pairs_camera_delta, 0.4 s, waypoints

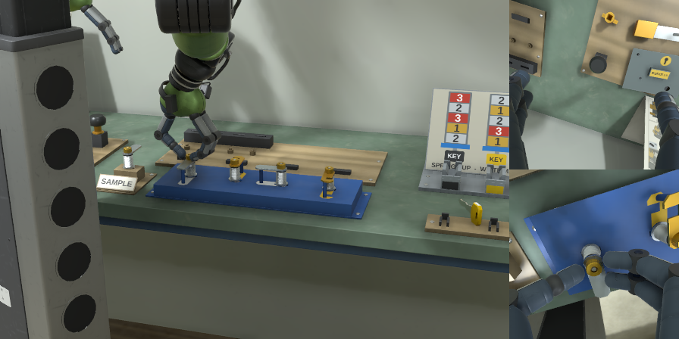R -123 -21 1464, 10 95 31, 88 6 -47, 18, tips 0 -18 130, 12 17 131, -12 17 131. L -364 -252 1629, 16 93 34, -98 11 15, 126, tips 0 75 145, 12 -74 147, -12 -74 147. Base. Camera 552, -1 -94 -35

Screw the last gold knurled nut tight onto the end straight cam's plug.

R: position x=-2 y=-1 z=+0 rotation rx=-0.7 ry=-58.9 rz=-21.1 grip=-1 thumb thumb_x=+0 thumb_y=+0 thumb_z=+0 index index_x=+0 index_y=+0 index_z=+0 middle middle_x=+0 middle_y=+0 middle_z=+0 | L: position x=+0 y=+0 z=+0 | base forward=+0 left=+0 turn_left=+0.0
